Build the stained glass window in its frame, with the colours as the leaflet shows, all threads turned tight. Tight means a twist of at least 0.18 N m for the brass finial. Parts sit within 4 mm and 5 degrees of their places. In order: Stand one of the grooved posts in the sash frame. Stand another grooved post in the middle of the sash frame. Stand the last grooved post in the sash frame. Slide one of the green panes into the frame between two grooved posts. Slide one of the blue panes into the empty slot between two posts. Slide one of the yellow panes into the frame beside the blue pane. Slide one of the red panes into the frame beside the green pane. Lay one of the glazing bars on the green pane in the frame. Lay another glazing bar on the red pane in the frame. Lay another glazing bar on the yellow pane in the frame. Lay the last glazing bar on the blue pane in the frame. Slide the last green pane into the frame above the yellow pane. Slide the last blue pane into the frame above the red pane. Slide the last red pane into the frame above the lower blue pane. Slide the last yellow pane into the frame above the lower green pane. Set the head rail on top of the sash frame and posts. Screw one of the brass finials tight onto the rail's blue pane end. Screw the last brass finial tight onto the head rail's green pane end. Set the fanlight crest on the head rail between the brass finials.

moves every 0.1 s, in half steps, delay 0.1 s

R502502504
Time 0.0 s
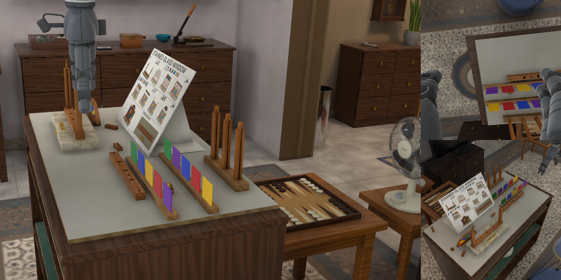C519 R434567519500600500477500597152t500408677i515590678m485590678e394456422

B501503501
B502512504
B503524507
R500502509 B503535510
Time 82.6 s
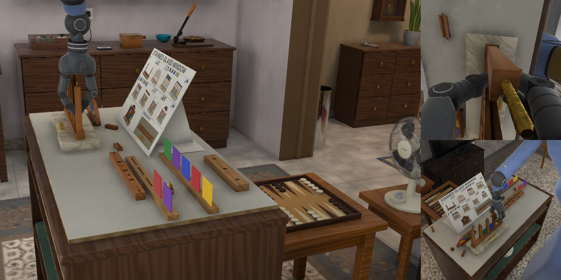C519 R397614648495600498408495462000t500490676i515511678m485510678e423479555

Rt500507497m500494498
Rt500504499i500496499m500496499
R498502501t500501500i500499500m500499500
Rt500499500i500501500m500501500
Rt500498500i500502500m500502500
Rt500497500i500503500m500503500
Rt500496500i500505500m500504500
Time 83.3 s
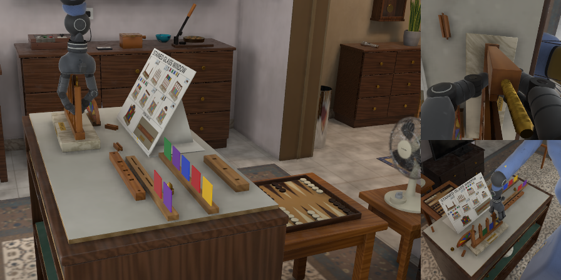C519 R397614648495600498408495462002t500488677i515513678m485512678e423479555

Rt500495500i500506500m500505500
Rt500496500i500506500
Ri500503500
Ri500499500
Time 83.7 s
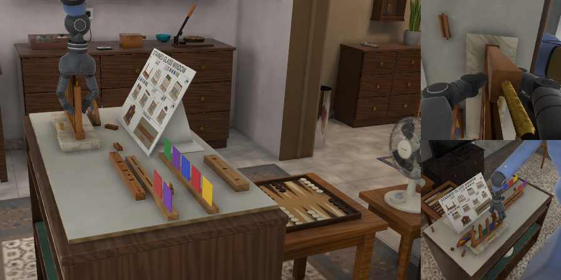C519 R397614648495600498408495461013t500482677i515519678m485517678e423479555

Rt500499500
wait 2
R498486501
R498466501
R496442500e479460479
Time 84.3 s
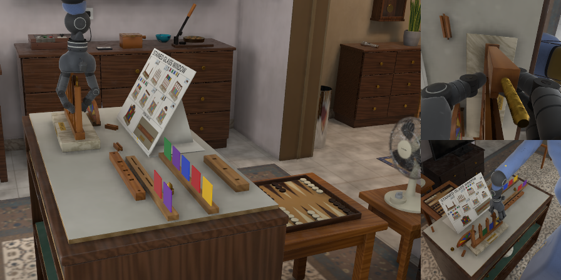C519 R398611648496600498408495461014t500481677i515518678m485517678e423478555

R494424501e473448475
R496408502e466442472
R498400501e462442467
R504398494e459444460
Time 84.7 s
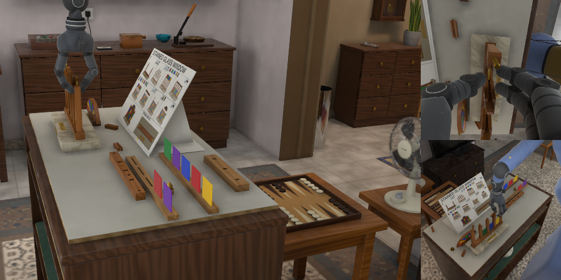C519 R397594648496600498408496461014t500481677i515518678m485517678e417468550

R512404483t500499500m500501500e459452451
R531434458i500501500e466474434
R548470435e474500419
R557504421e482522417
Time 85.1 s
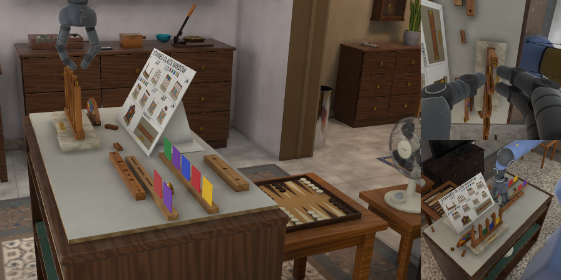C519 R402576641496600498408496461015t500481677i515518678m485518678e409458539

R559528420e488534424
R560538422e488536430
R557538424e488536433
R557538424e487536435
